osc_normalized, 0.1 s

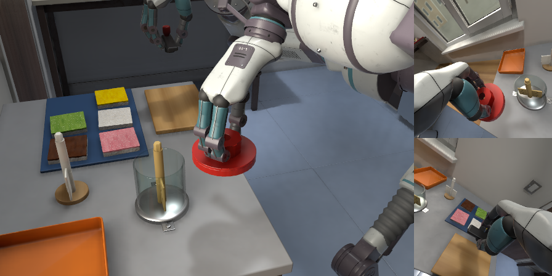R 456 -561 228, 0 -1 -100, 93 -37 0, 21, tips 21 36 153, 29 78 154, 6 78 154. L 602 -155 213, 1 0 -100, -94 -35 -1, 43, tips 22 -25 153, 30 -90 155, 5 -87 154. Base. Camera 966 285 599, -49 -67 -56, -80 60 0

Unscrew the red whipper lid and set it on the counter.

[0.000, 0.000, 0.000, 0.000, 0.000, 0.000, 0.89, 0.000, 0.000, 0.000, 0.000, 0.000, 0.000, 0.000, 0.000, 0.000, -0.013, 0.030, -0.093, 0.003, -0.002, -0.104, 0.52, 0.000, 0.000, 0.000, 0.000, 0.000, 0.000, 0.000, 0.000, 0.000, 0.000, 0.000, 0.000]
